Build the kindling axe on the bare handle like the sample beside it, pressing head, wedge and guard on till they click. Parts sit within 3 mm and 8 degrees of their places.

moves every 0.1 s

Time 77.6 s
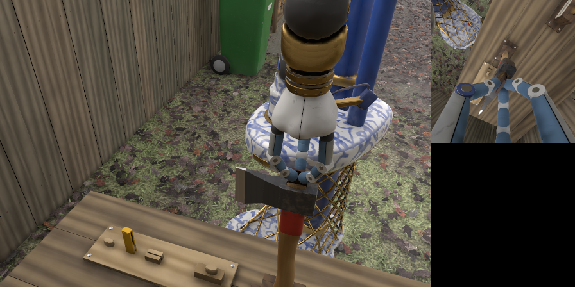C535 R533589356507600505468507405007t500486646i508506646m492505646e552533431

hold
R500506500
R500511500t500498500i502501500m498501500
R500508500t500496500i505503500m494503500
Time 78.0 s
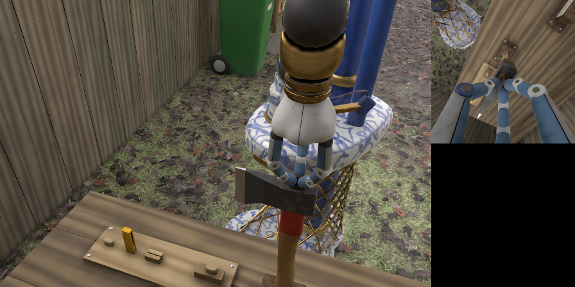C535 R533592356507600505468507405008t500485646i509506646m491506646e552533431

Ri506503500
Rt500498500m495502501
R500499500i503501501
R500494500
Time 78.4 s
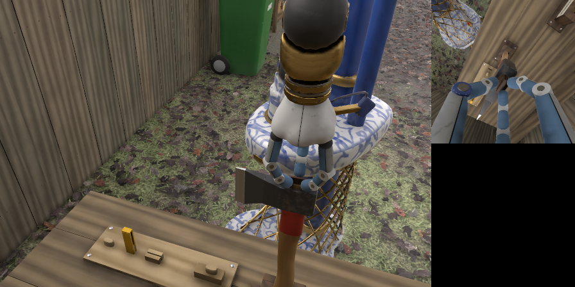C535 R533592356507600505468507405018t500482647i514509646m486508647e552533431

R500489501
R500491501
hold
hold
hold
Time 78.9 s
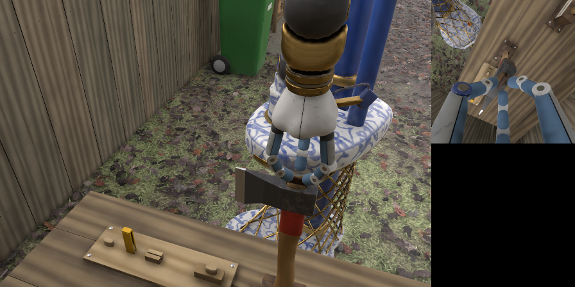C535 R533589356507600505468507405019t500482647i515509647m486508647e552533431

R501500504498501502500t500503500i497498500m503499500
R503500508495502504500t500505500i495497500m504498500
Rt500505500m505497500
R501500503t500505500i499499500m505497500
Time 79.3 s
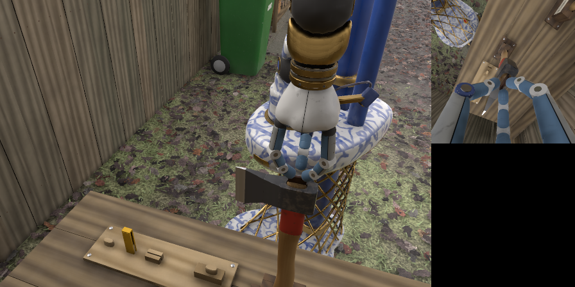C535 R534589358503600501467502406011t500486647i511507647m489507647e554529436

R499505499t500505500m505497500
R500509500t500505500m505497500
R500513501t500505500m504497500
R500517500t500505500i500502500m503498500
